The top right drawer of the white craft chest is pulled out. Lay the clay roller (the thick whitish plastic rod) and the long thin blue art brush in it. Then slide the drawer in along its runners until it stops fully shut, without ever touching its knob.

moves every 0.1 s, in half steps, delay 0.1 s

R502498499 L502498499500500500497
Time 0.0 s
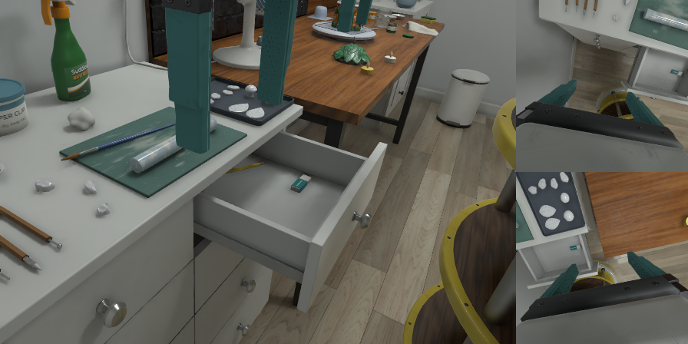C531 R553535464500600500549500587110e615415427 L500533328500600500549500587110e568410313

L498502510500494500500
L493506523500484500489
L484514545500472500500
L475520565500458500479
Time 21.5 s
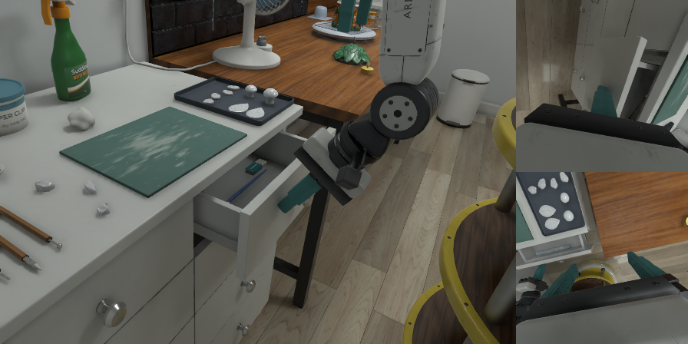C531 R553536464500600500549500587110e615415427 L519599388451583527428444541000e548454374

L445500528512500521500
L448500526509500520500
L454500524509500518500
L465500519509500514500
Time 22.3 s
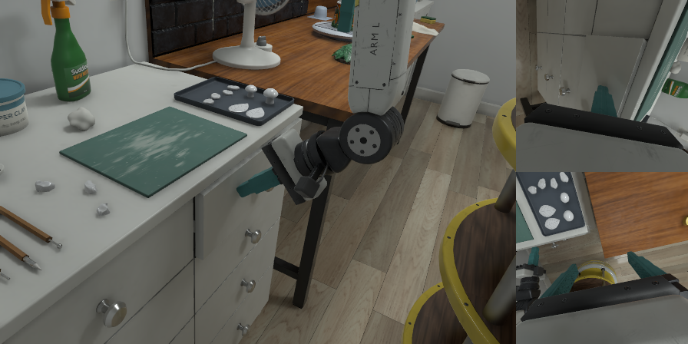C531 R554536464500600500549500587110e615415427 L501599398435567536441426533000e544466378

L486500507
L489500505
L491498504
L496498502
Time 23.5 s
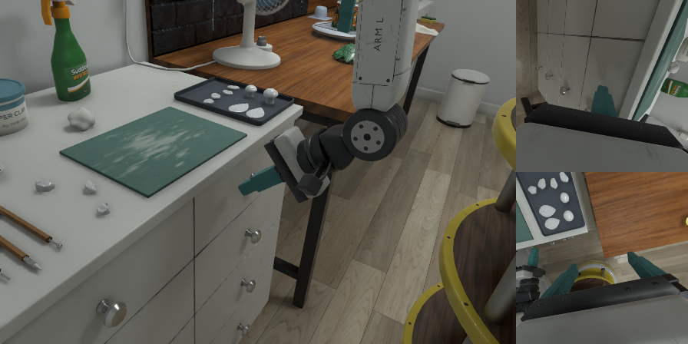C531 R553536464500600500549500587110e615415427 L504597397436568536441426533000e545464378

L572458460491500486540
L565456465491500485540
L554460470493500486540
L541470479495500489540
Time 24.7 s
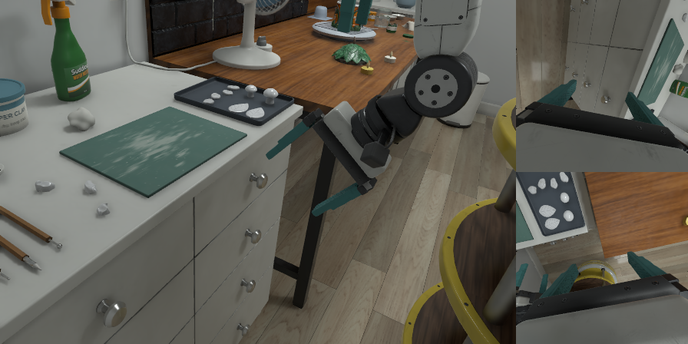C531 R553536464500600500549500587110e615415427 L523585386446579530431438538110e553444373

hold
hold
hold
hold
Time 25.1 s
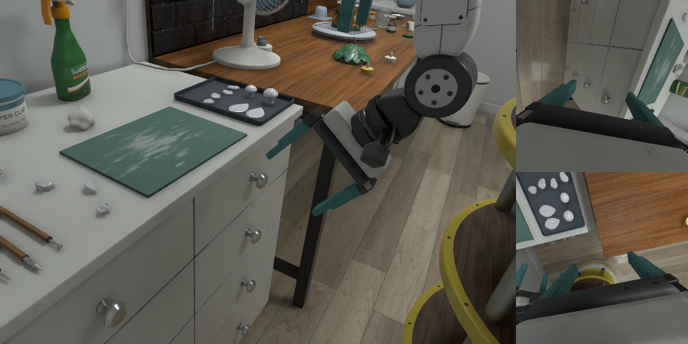C531 R553536464500600500549500587110e615415427 L523585386446579530431438538110e553444373

hold
hold
hold
hold
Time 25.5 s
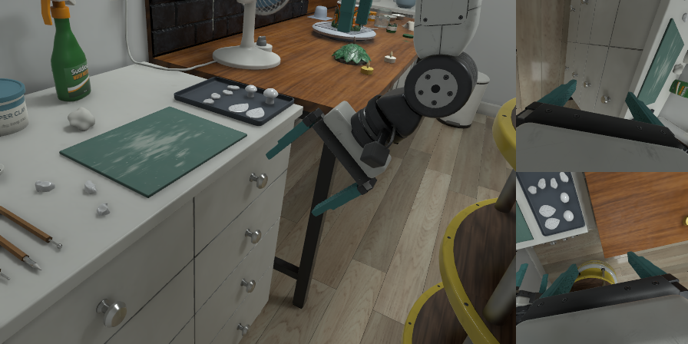C531 R553536464500600500549500587110e615415427 L523585386446579530431438538110e553444373

hold
hold
hold
hold
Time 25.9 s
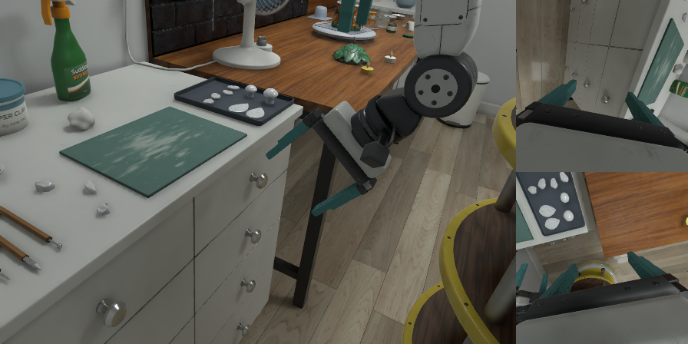C531 R553536464500600500549500587110e615415427 L523585386446579530431438538110e553444373

done
